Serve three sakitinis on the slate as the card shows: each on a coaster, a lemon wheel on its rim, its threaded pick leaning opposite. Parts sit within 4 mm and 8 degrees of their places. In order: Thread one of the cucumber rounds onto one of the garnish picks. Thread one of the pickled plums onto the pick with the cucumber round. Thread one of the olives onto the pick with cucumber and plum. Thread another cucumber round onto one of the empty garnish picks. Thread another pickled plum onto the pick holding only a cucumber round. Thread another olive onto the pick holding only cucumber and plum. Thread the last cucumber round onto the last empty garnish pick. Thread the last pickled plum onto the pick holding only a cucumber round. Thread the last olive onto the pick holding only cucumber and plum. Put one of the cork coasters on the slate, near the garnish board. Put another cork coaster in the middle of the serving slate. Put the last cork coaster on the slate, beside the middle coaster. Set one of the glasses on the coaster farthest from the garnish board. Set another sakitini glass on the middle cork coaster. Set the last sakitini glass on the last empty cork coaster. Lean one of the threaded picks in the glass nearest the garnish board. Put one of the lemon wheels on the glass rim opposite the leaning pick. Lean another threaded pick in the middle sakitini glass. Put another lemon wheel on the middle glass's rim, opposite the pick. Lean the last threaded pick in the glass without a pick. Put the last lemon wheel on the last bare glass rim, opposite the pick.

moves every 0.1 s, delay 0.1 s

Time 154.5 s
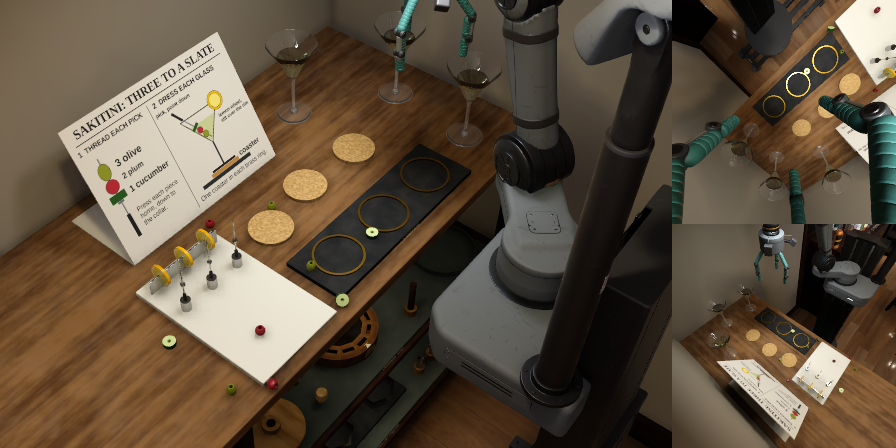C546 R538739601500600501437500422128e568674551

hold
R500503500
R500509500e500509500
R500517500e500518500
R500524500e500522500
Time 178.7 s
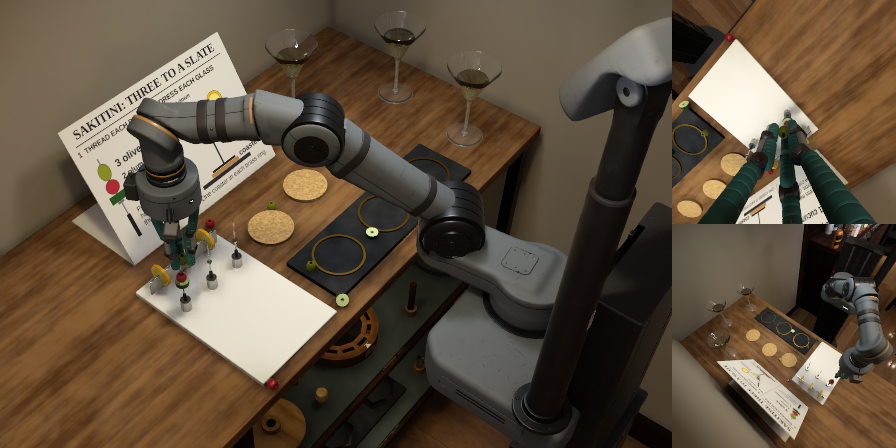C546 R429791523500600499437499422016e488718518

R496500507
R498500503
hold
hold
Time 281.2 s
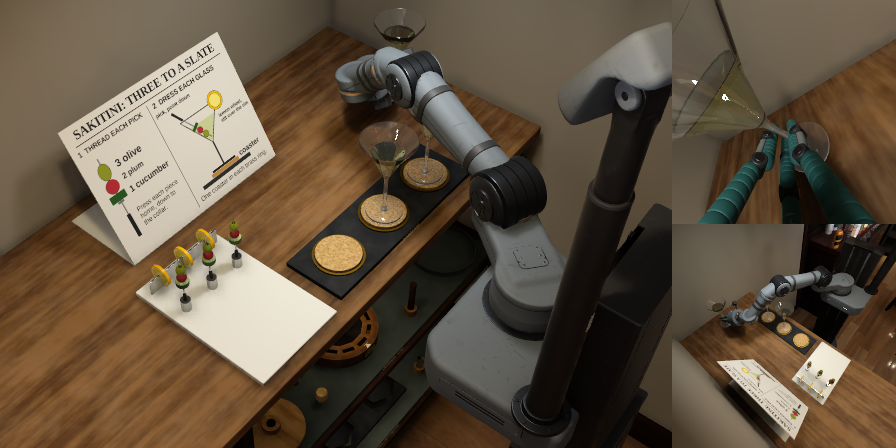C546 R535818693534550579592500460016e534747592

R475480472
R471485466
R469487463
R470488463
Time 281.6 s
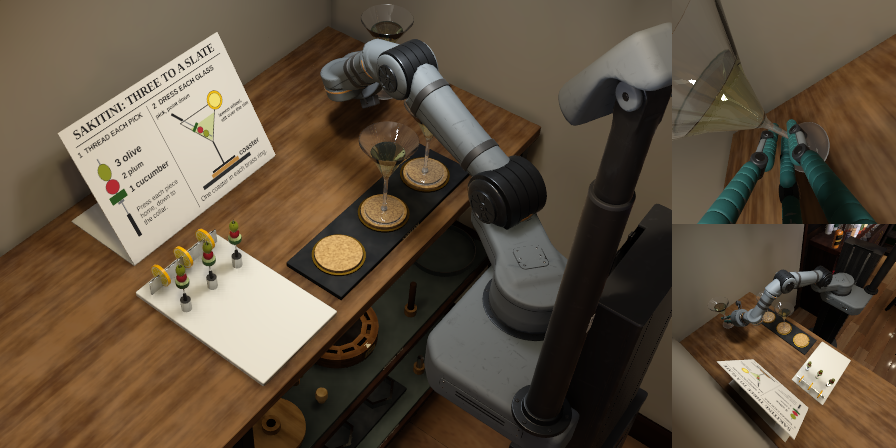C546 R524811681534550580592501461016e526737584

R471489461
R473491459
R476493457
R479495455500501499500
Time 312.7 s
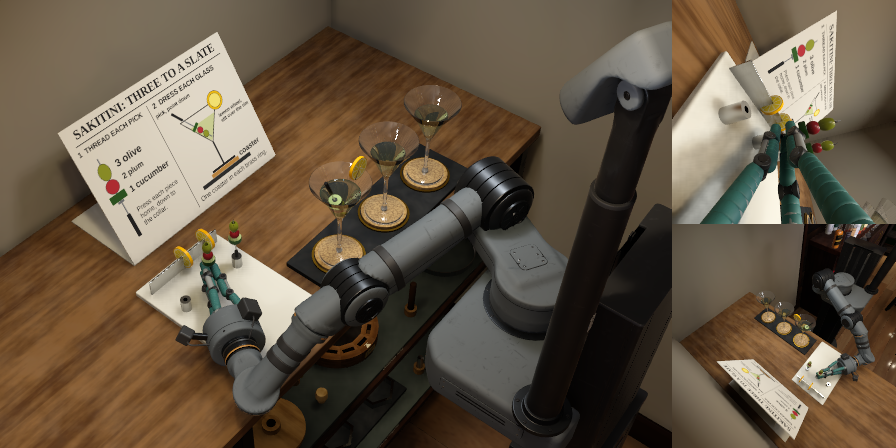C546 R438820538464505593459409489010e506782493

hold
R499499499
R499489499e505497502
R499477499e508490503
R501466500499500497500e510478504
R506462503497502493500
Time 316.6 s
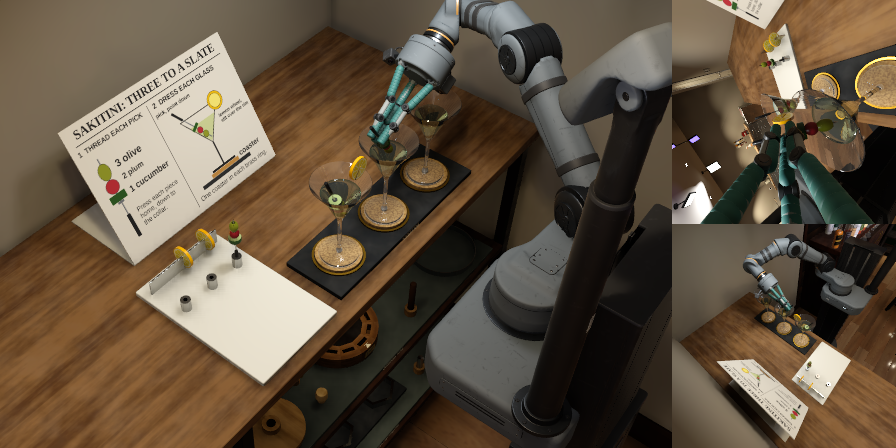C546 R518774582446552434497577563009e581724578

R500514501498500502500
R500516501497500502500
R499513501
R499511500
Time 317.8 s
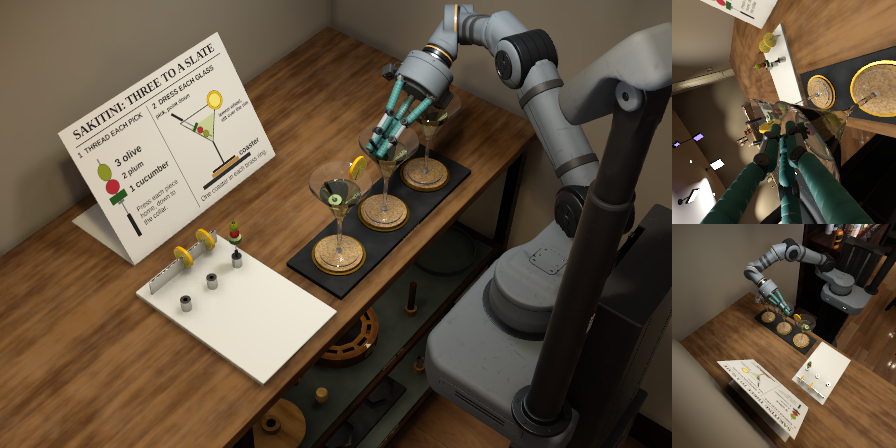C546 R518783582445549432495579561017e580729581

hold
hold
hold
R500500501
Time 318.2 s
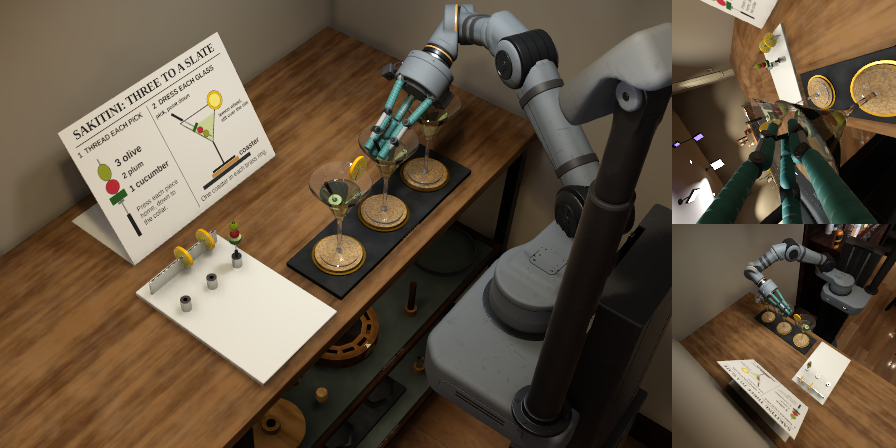C546 R518782582445549432495579561019e580729581

R503497505
R507493509
R511488514502500499500
R513484516506499498500
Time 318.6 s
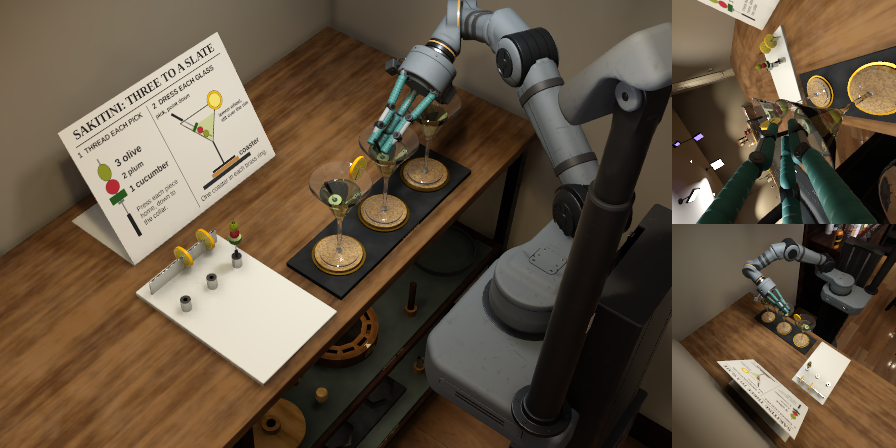C546 R521780586445550433495578562019e581728582

R508476513519496494500
R498470505532493490500e492461466
R481474492539489487500
R467483484539486486500
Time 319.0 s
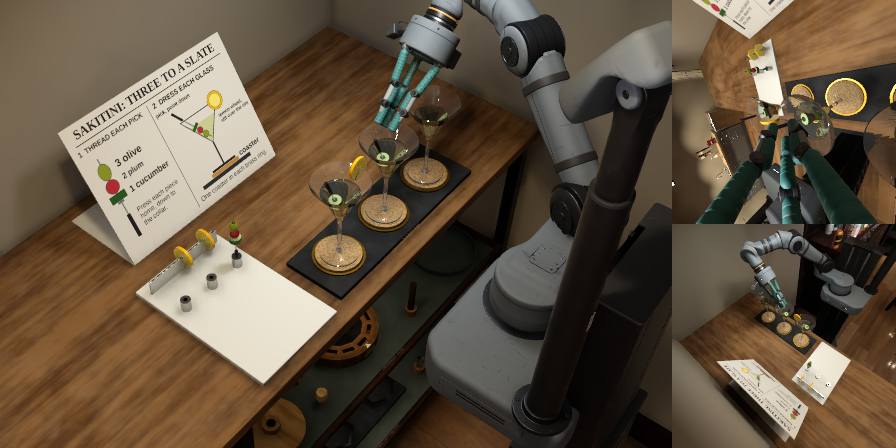C546 R521769589459579455496548588019e578715570

R456491481533483487500
R453497480527482488500
R452500478521482490500
R451499476517482491500
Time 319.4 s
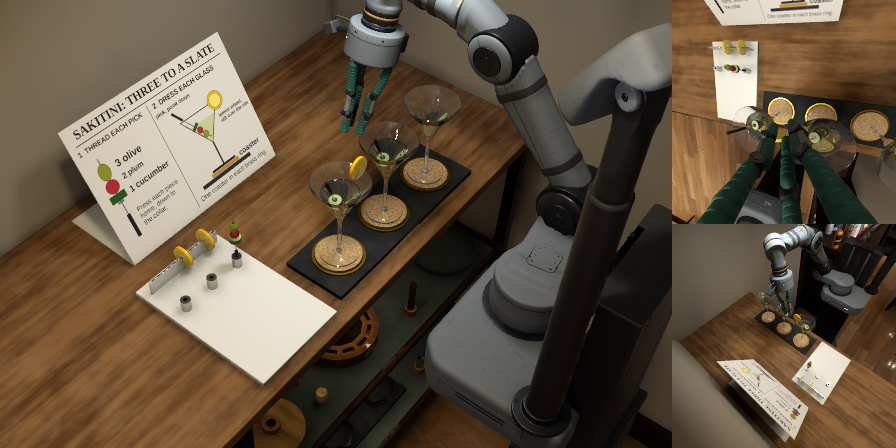C546 R501766580483597486477510597019e559708556

R451500475512482492500
R450501475509481494500
R451502475506481496500e446511489
R451502474504481499500
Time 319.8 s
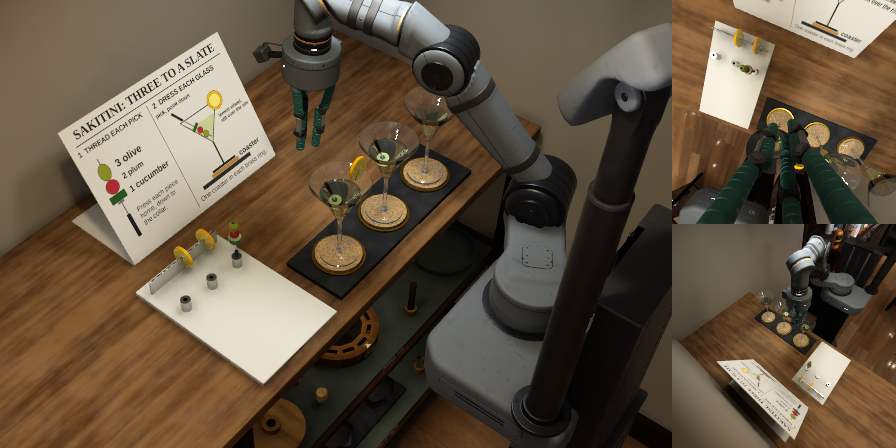C546 R479766569495600497452500588019e535710550

R451508475502481501500
R452514476502480503500
R455523478502479506500
R459530479503479508500
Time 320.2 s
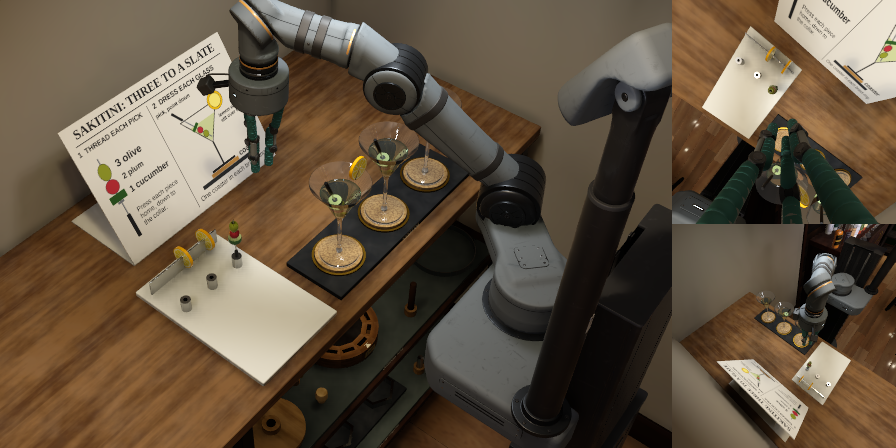C546 R459772558493600499428495569019e519716545

R463537482505480509500
R466542484507481510500e500528488
R469545485509482510500
R470545487512482510500
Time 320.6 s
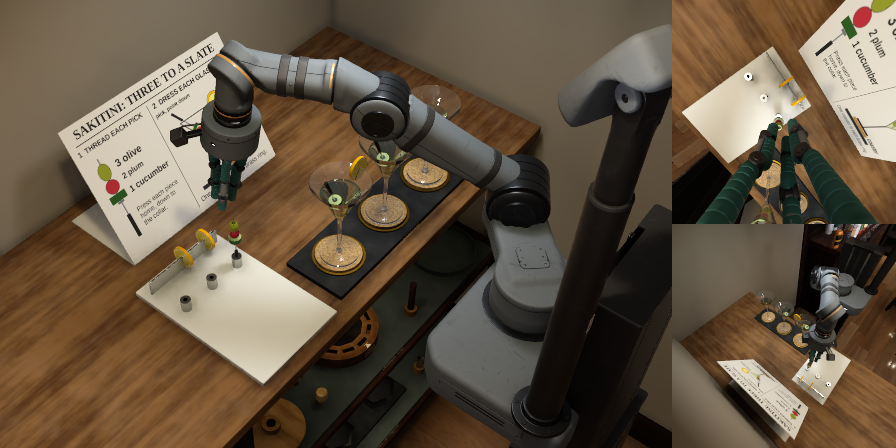C546 R444790551481598506413480544019e516727540

R470544487516483510500
R472543488518484509500
R477535490517487507500
R484525494514492505500
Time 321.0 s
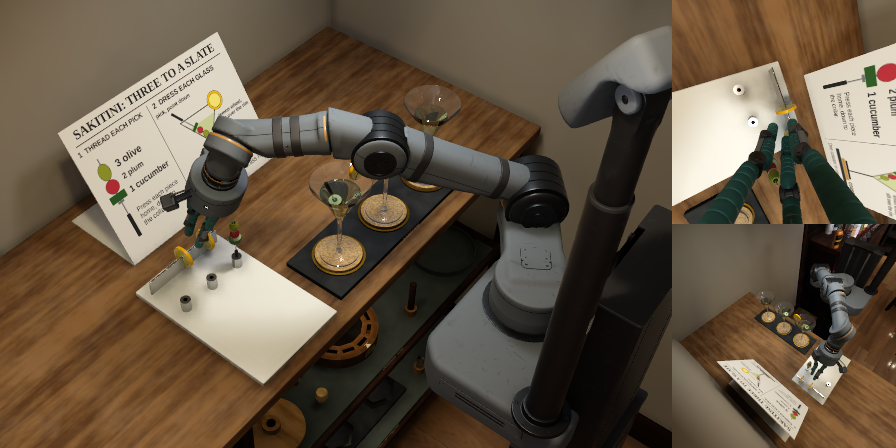C546 R432807546467592523408463516019e515739530

R491514497509496503500e500519488
R497506499504498502500
hold
R501501500
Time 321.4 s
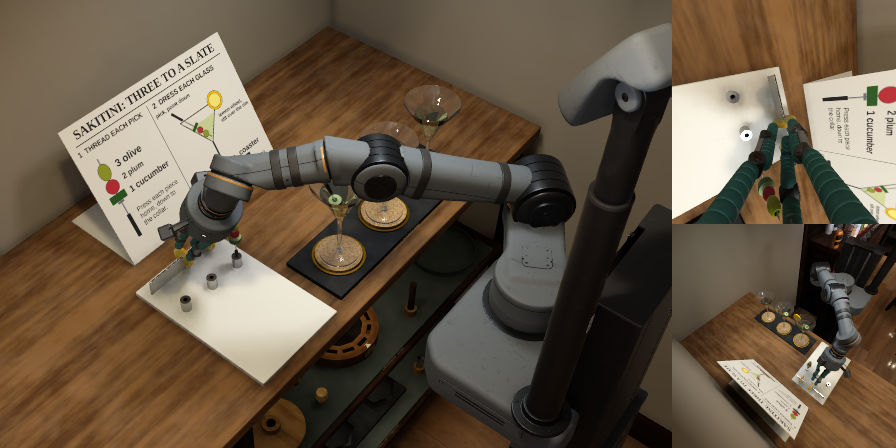C546 R429811545463588530409459509019e515744527

hold
hold
hold
hold
R495510504500500500509
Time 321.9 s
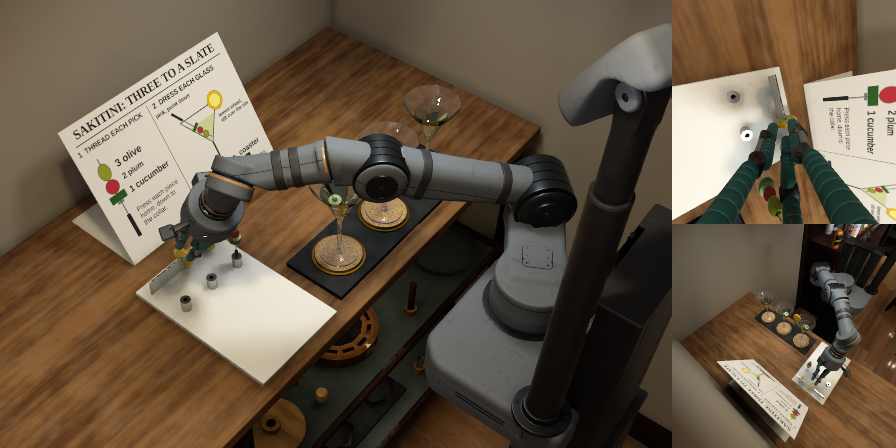C546 R429811545463588529409459509019e515744527

R491520507
R490522507
R492517506
R496509503
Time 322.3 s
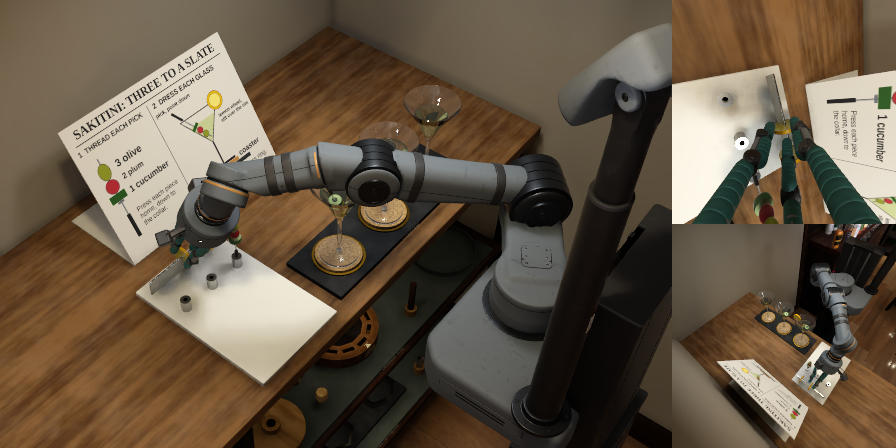C546 R426818548464588529409460509028e511750529

hold
hold
R501500500500500500481
hold
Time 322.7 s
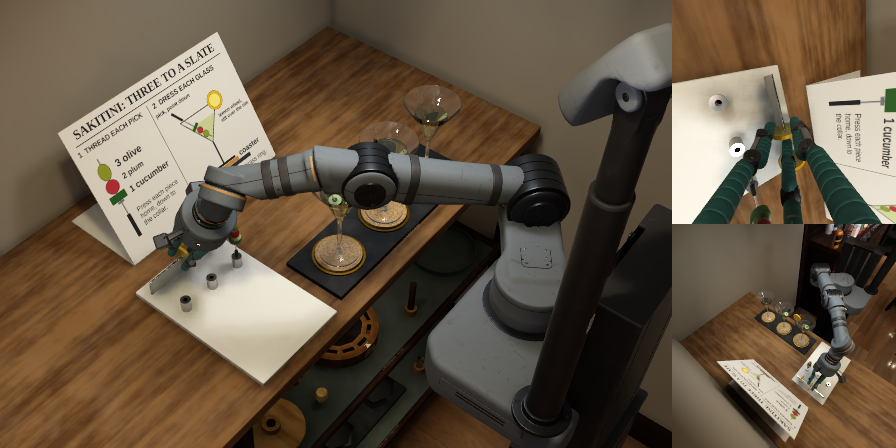C546 R425820548463588529409459509027e511750529

R500500500
hold
hold
hold
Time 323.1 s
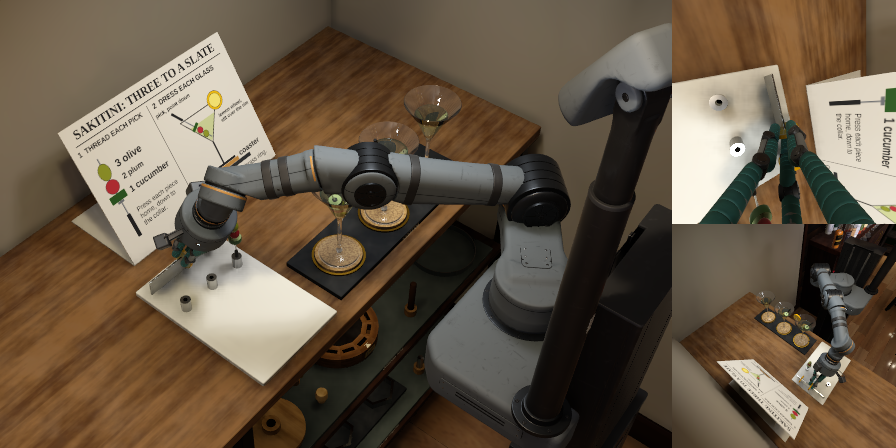C546 R425820548463588529409459509012e511750529

R500498500500500500497
R500489500500500500497
R500478500
R503469501500501500500
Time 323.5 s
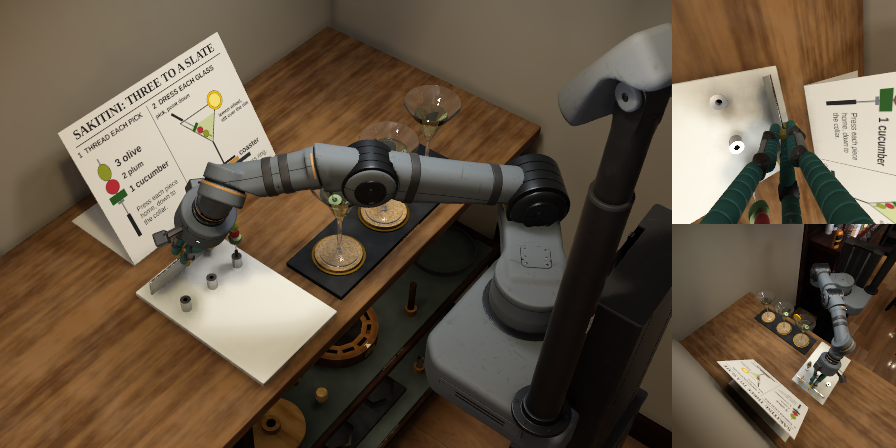C546 R425815548463588529409459509012e511747529

R507465503498503500500
R516462508495508501500
R526461514492512501500
R533460516490515500500
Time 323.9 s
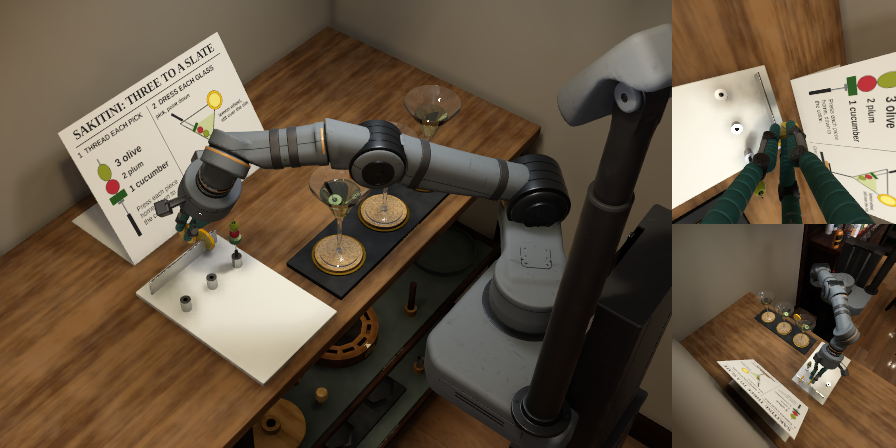C546 R432799551465590527411459521012e517736531

R534460517489516500500
R533461517490516500500
R534462517490517500500
R537464518490517499500
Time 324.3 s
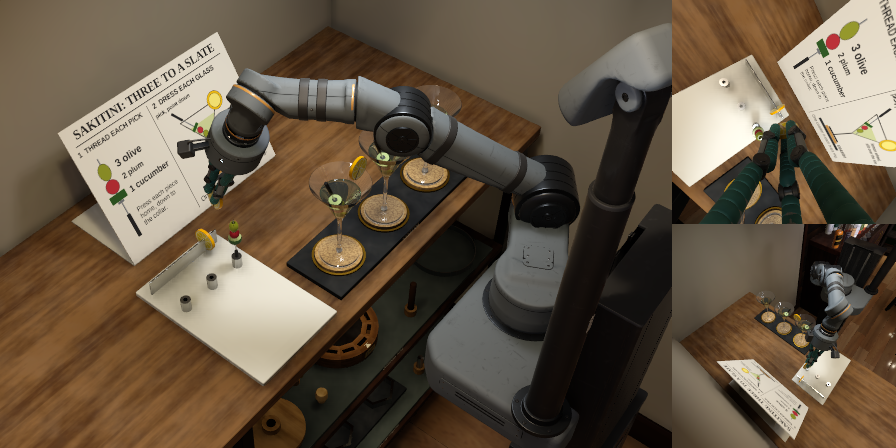C546 R447782559469593521420463547012e527724537

R539467520490517499500e520482515
R542474521490518498500e522484515
R545480523490519498500e526484515
R547487524490518498500e529488515
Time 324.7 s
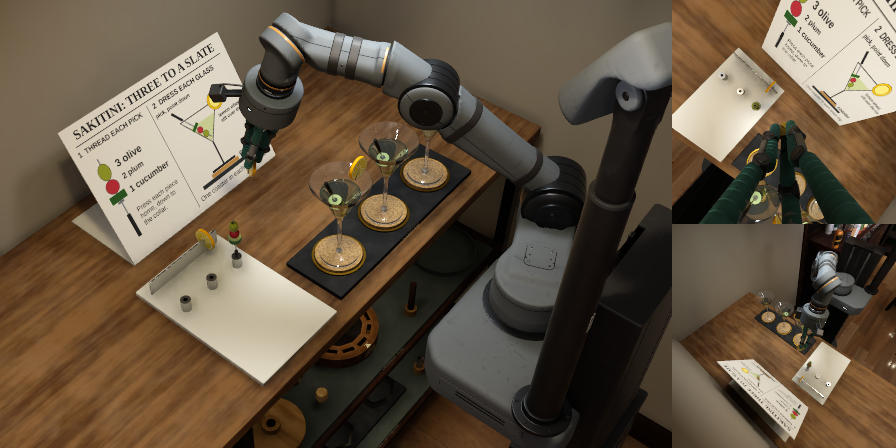C546 R465770568475596514436472571012e538717543

R549493525491518497500
R550497525491518497500
R549500525492518497500
R549501526492517497500
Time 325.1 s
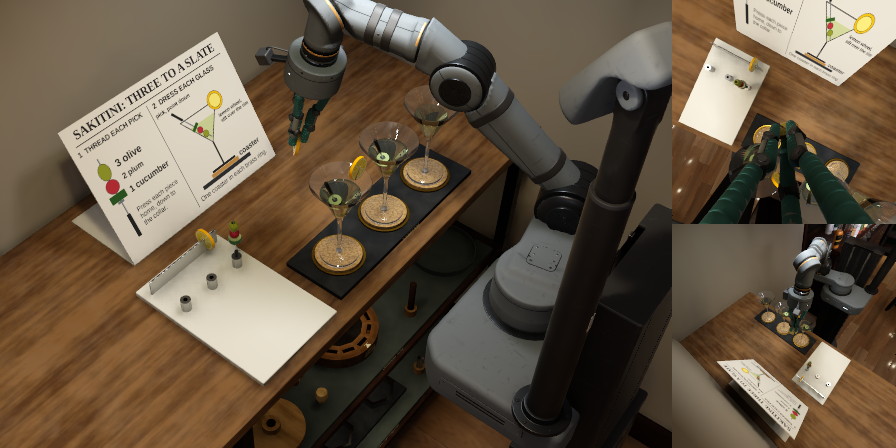C546 R486768579480598508456484589012e551713549

R549500525492517496500
R549500525493517496500
R549501525493517496500
R549501525493517496500
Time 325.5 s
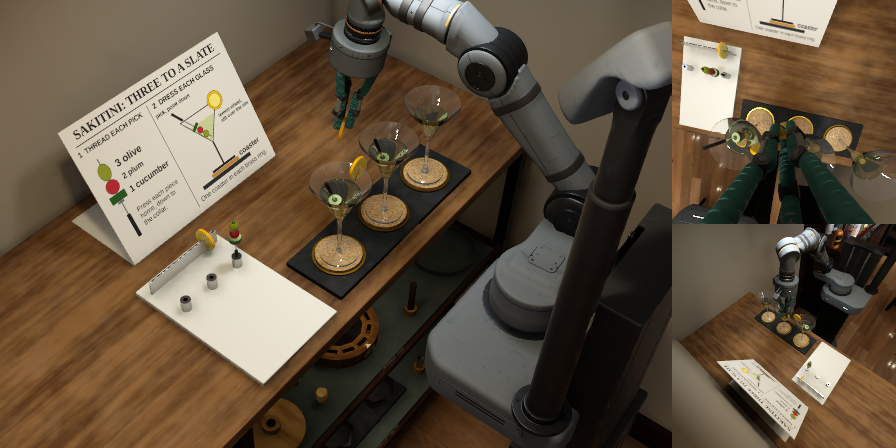C546 R507768590486599501480496598012e563710554

R549500525493517495500e520502515
R548500525494517495500
R546500524495516495500
R537500519496513496500
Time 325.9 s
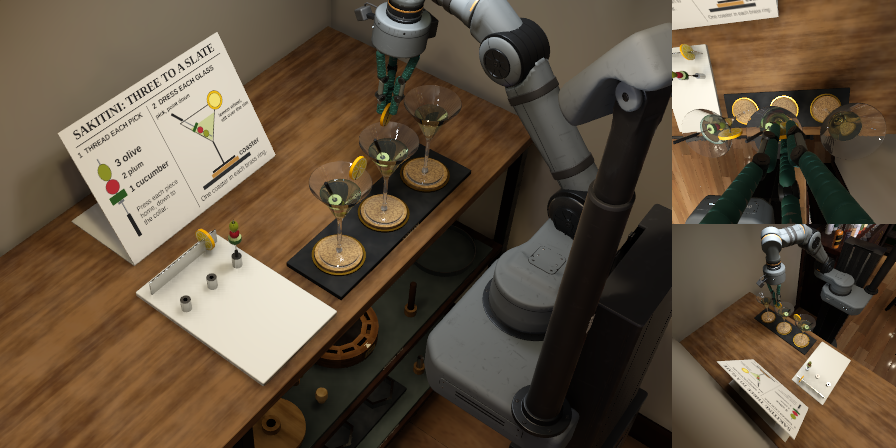C546 R528768600491599494505506600012e571710561

R525500513497509497500
R513500507498505497500
R505501503
hold
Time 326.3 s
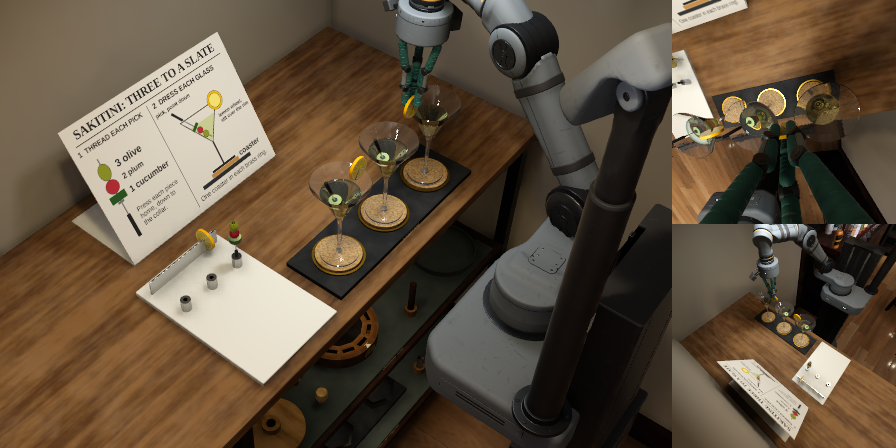C546 R535768604494599492515509599012e573710564

R501500500
hold
hold
hold
R498506498500501499500
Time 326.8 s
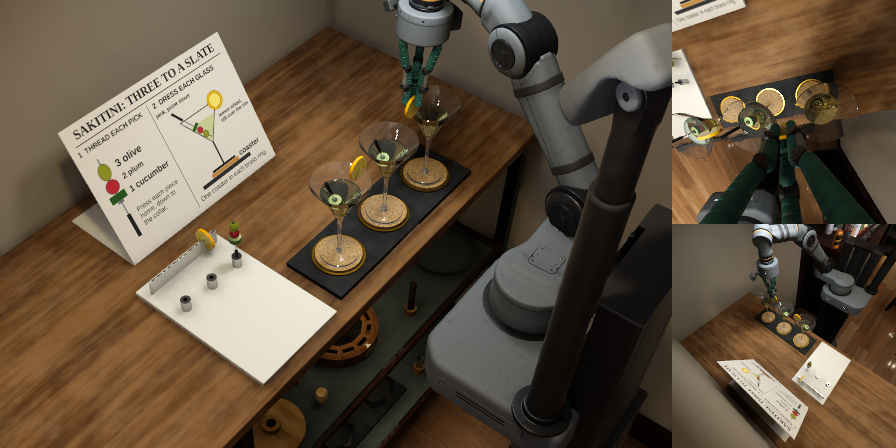C546 R536768604494599492514509599012e573710564

R496512496
R495514494499500499500
R495513493
R496512494
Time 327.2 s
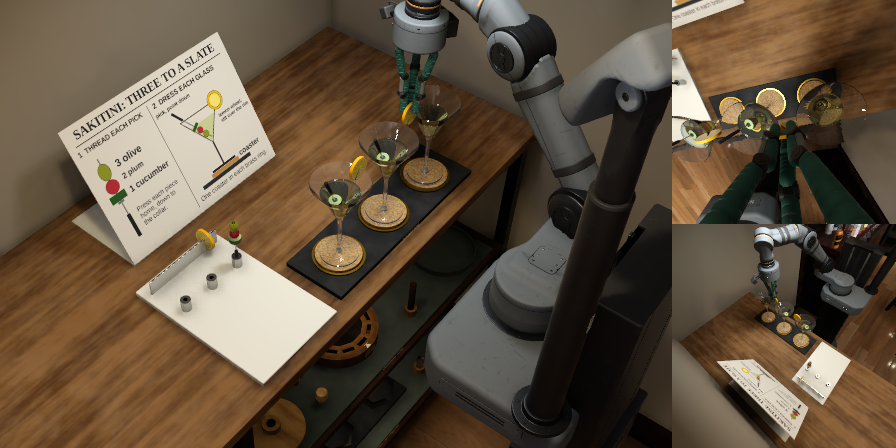C546 R534773602495599491515510598012e572712563

R496510495
R497508496
R497506496
R498503498
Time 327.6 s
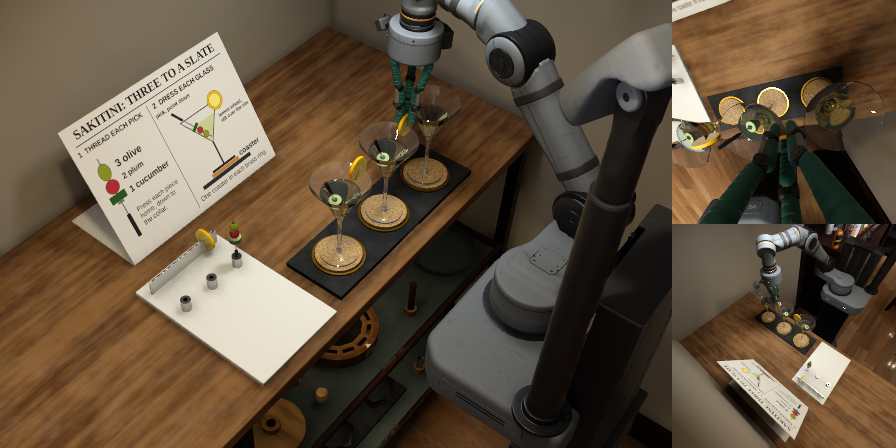C546 R532777600495599491515510598012e572713562

hold
R500500500
hold
R500500500500500500514
hold
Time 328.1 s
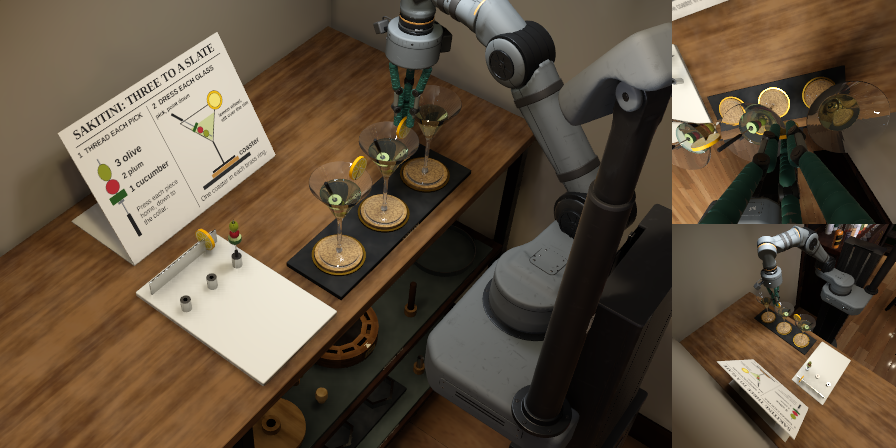C546 R532778600495599491515510598012e572713561

hold
hold
hold
hold
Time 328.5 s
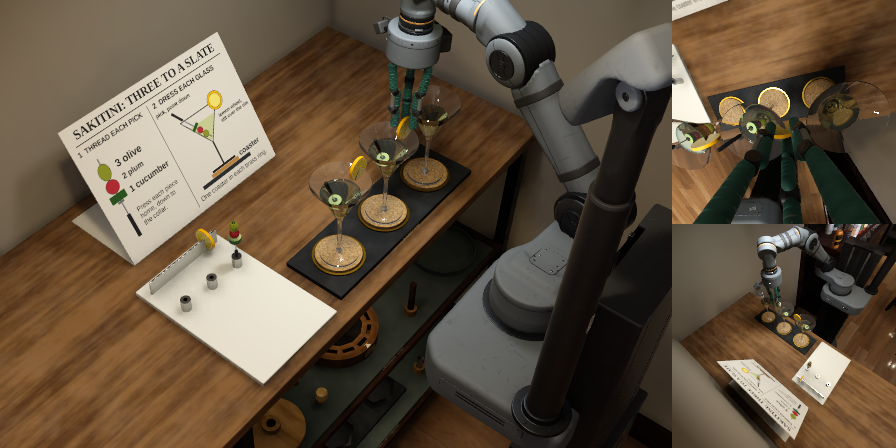C546 R532778600495599491515510598026e572713561

R500498500
R501488501
R500477501501500498500
R495470495501499492500
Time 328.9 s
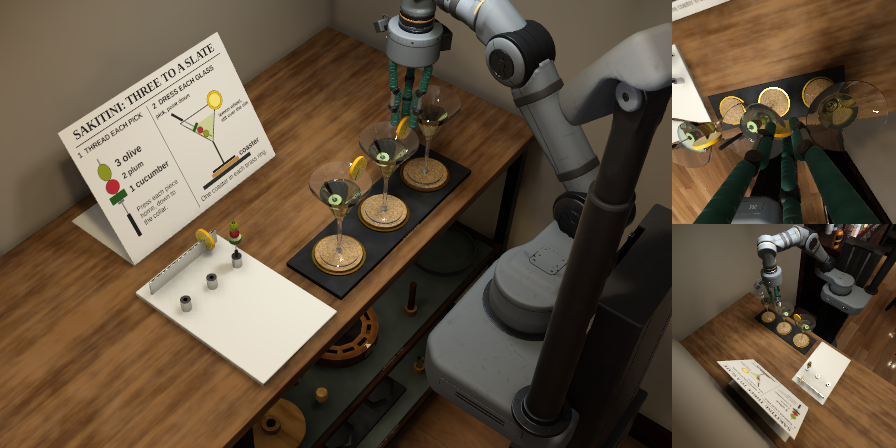C546 R532774600496600491515509598026e572711562

R486469486502497486500
R472479475504496482500
R463491466506496480500
R461497462508496480500
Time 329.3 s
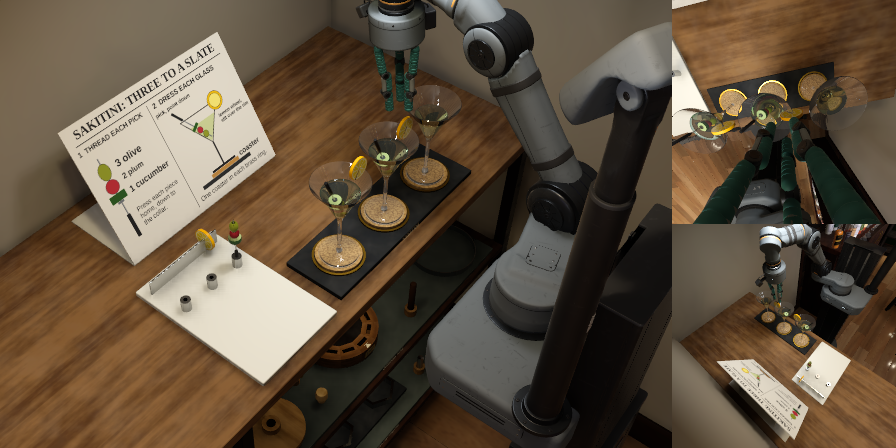C546 R524763593515599496513502599026e553706558

R461499462510495481500
R461500462512494482500
R460500463513493484500
R460499463514492486500e446499461
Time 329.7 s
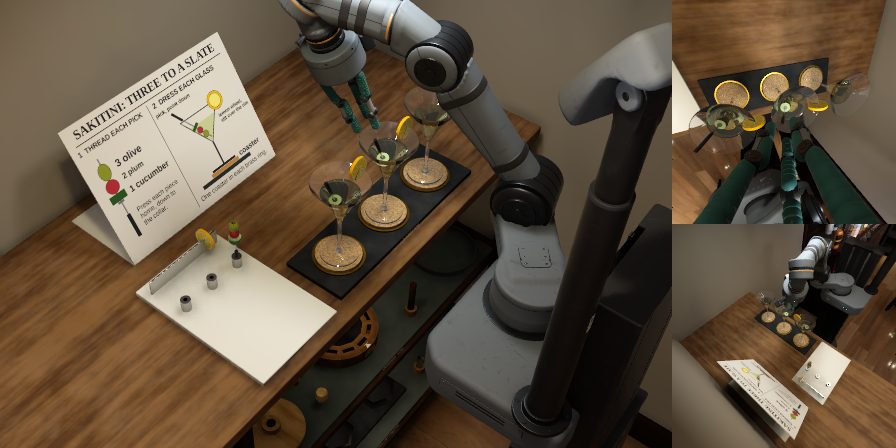C546 R507763576540591513503484599026e529707545

R461499464515492487500e448498456
R460501464517490489500e451502452
R459506464519489490500
R461513466520487492500
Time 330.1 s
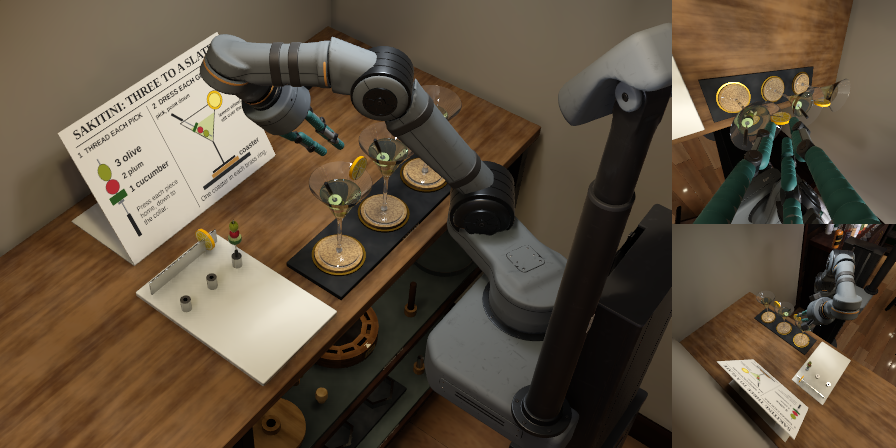C546 R490763561552576539486462592026e508708525

R464522469521485494500
R468532473521484496500
R472539477521483498500
R475543481520483501500
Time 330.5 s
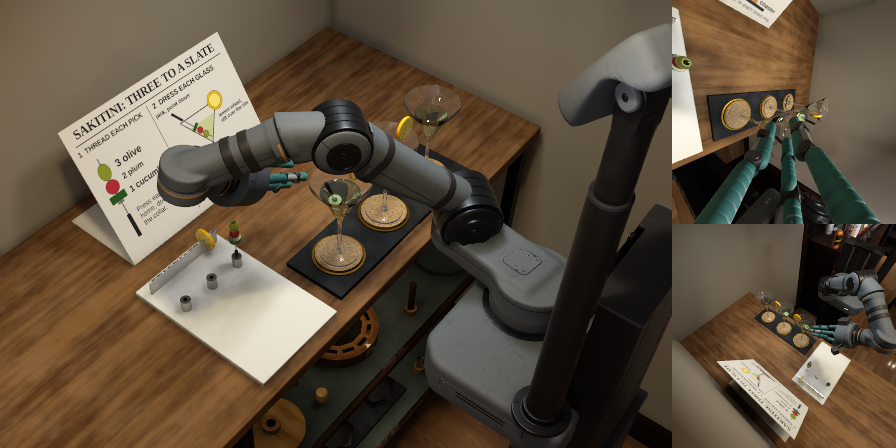C546 R475774548546553571464438570026e495722506

R477546483518482503500
R478547484516481504500e500551470
R479548484516480505500e505555472
R478548485515479507500
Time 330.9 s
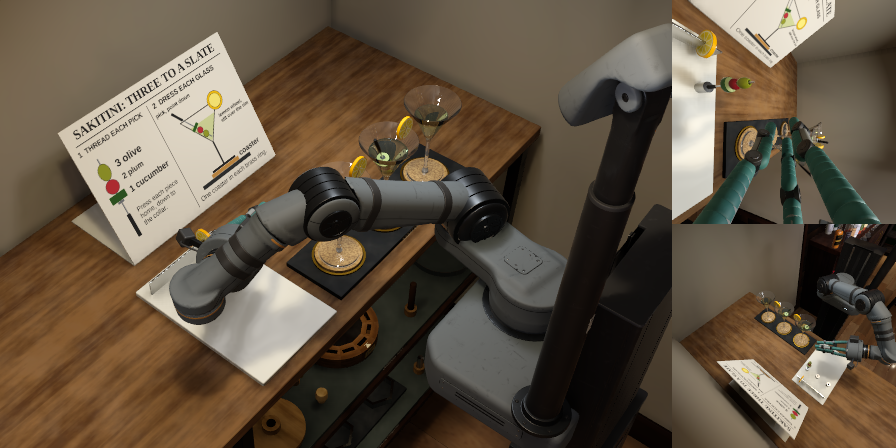C546 R465794540523531592452421538026e494744492

R477548487514478508500
R475547498512479508500
R475543511509480507500
R482529520505486504500
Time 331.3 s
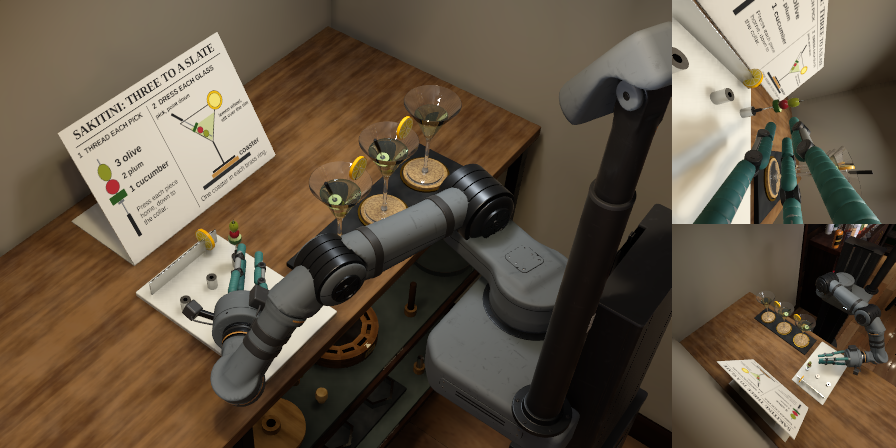C546 R454814537491510599455411504026e497767486

R491513522501494502500
R495504515499498501500
R498502507
R499501502
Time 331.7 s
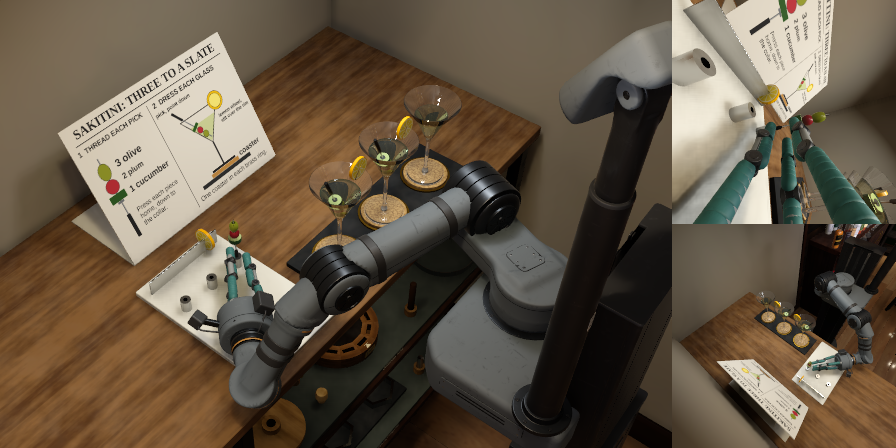C546 R451820544481506598458409497026e498771491

hold
hold
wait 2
R500500500500500500491
hold
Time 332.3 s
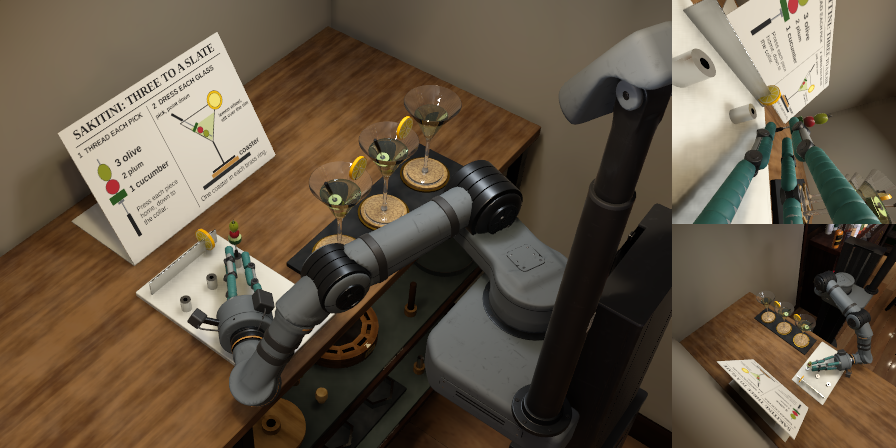C546 R450820544481507598457410498026e498771491

hold
hold
R500500502e503503504
R501500505e507505507
